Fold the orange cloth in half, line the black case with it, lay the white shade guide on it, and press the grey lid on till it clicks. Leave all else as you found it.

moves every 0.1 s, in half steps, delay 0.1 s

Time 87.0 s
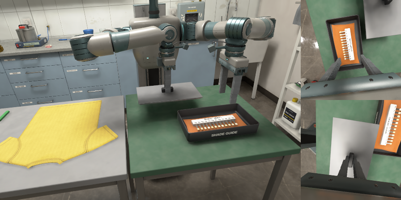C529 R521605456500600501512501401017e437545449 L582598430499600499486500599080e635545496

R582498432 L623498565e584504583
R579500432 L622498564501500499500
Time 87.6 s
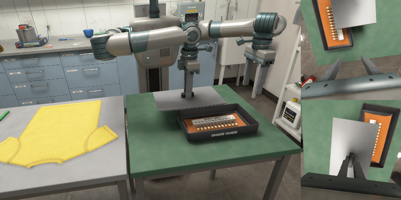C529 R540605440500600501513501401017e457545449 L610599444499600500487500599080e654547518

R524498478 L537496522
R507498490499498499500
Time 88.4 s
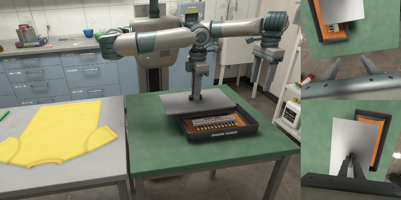C529 R546605435500600500514500401017e463546450 L617598447499600500487500599080e656547521

R575500439
R578506436
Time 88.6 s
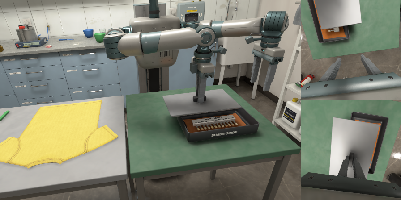C529 R551605431500600501514501401017e471546451 L617598447500600500487500599080e656547521

R572512442
R549524458
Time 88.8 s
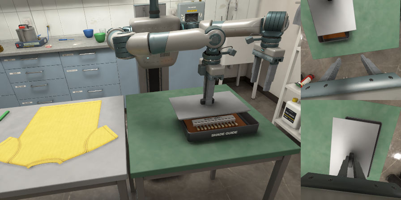C529 R558606425500600501514501401017e480547454 L617599447499600500487500599080e656547521

R526532475
R510534490
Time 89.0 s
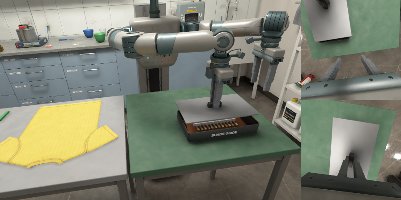C529 R563608421500600501514501401017e485548455 L617599447499600500487500599080e656547521

R501530499
R499524501
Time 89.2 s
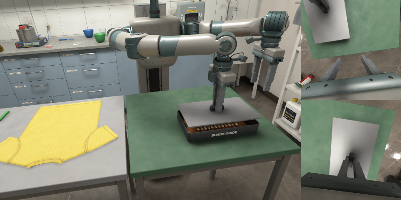C529 R564612421500600500514500401017e485550455 L617598447500600500487500599080e656547521

R497522503
R496520501
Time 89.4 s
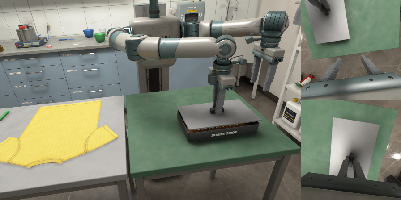C529 R564614421500600500514500401017e485551455 L617598447499600500487500599080e656547521

R496522501
R499526501
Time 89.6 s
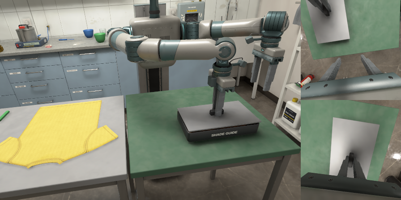C529 R563616421500600500514500401017e485552455 L617598447499600500487500599080e656547521

R500532503500500500500
R499544501
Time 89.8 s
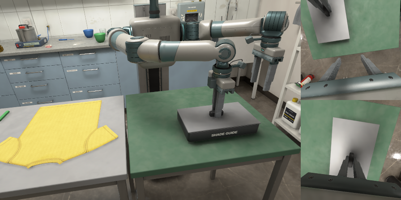C529 R563617421500600500514500401017e485552455 L617598448500600500487500599080e656547521

R499554501
R499556501
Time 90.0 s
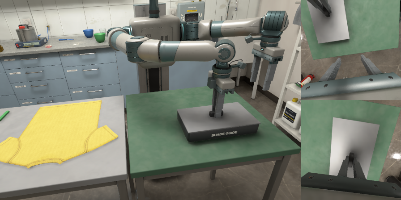C529 R563617421500600500514500401017e486553455 L617598448500600500487500599080e656547521

R499554501
R499536501
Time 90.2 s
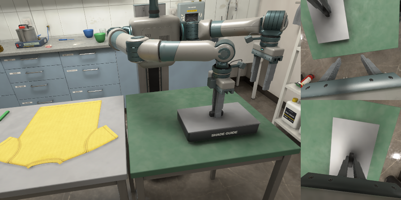C529 R563617421500600499514499401018e486553455 L617598448500600500487500599080e656547521

R499514501
R499498501
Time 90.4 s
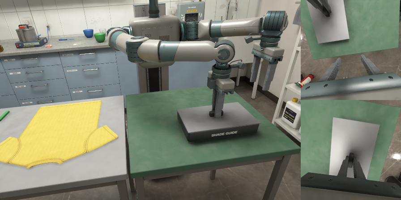C529 R563617421500600500514500401018e486553455 L617599448500600500487500599080e656547521

R499486501
R499484501
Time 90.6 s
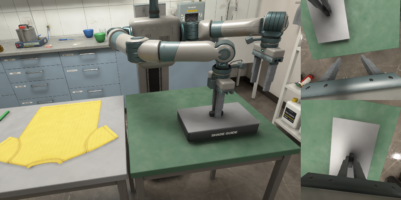C529 R563617421500600500514500401018e485553455 L617599447499600500487500599080e656547521

hold
R499484504
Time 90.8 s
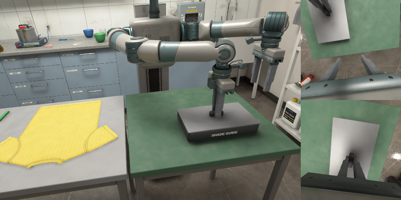C529 R563617420500600500514500401017e485552455 L617599447499600500487500599080e656547521

hold
hold
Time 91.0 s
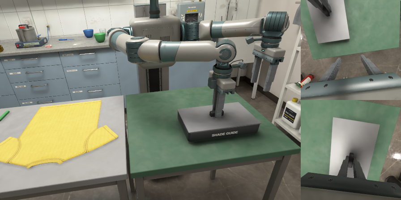C529 R564616420500600500514500401017e485552455 L617598447499600500487500599080e656547521

hold
R497498503
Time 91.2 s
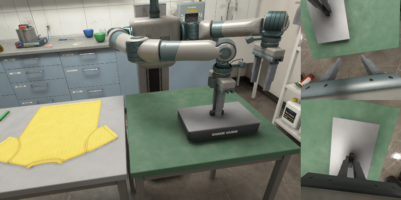C529 R564616420500600500514500401017e485552455 L617598447499600500487500599080e656547521

R497504503
hold
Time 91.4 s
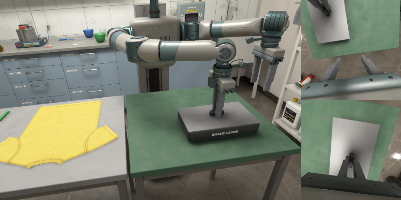C529 R564617420500600500514500401017e485552455 L617598447499600500487500599080e656547521

L497498503
hold
hold
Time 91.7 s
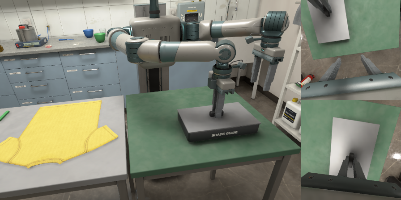C529 R563617421500600500514500401017e485552455 L617598447499600500487500599080e656547521

R499498501500500500533
hold
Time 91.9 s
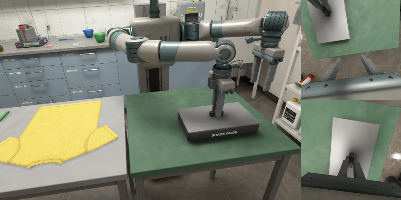C529 R564617421500600500514500401032e485552455 L617598447499600500487500599080e656547521

hold
hold
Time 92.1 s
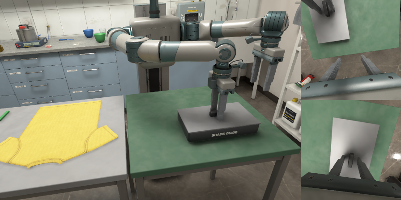C529 R564617421500600500514500401050e485552455 L617598447499600500487500599080e656547521

R497490503
R497468503
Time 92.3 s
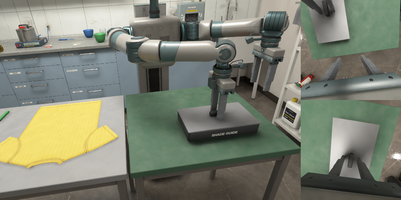C529 R564617420500600500514500401050e485552455 L617599447499600500487500599080e656547521

R493442507
R488418513
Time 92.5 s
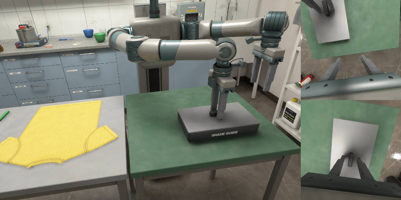C529 R564613421500600500514500401050e485550455 L617599447499600500487500599080e656547521

R478406523
R470406535
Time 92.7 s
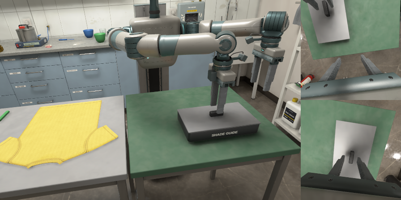C529 R562605422500600500514500401050e484546455 L617598447499600500487500599080e656547521

R464418540
R464434540
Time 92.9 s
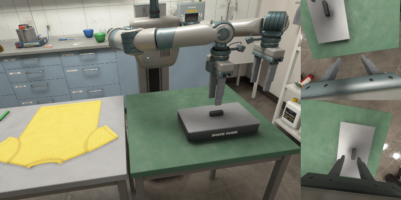C529 R560598425500600500514500401050e480541454 L617598447499600500487500599080e656547521

R471452533
hold
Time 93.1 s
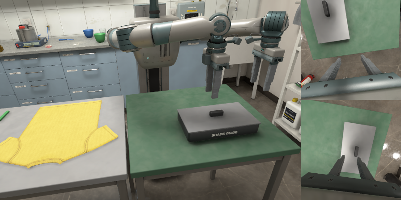C529 R557593429500600500514500401050e476539454 L617598447499600500487500599080e656547521

hold
R496496504
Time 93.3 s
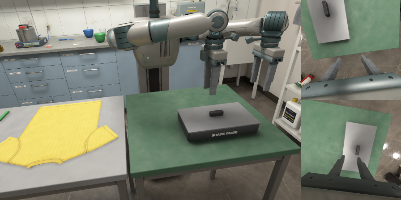C529 R556592429500600500514500401050e476538454 L617598447499600500487500599080e656547521

hold
hold
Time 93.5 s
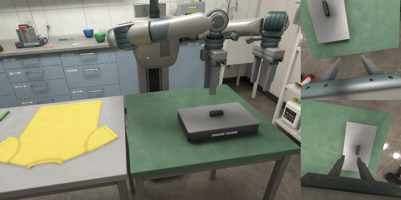C529 R556592429500600500514500401050e476538454 L617599447499600500487500599080e656547521

hold
hold
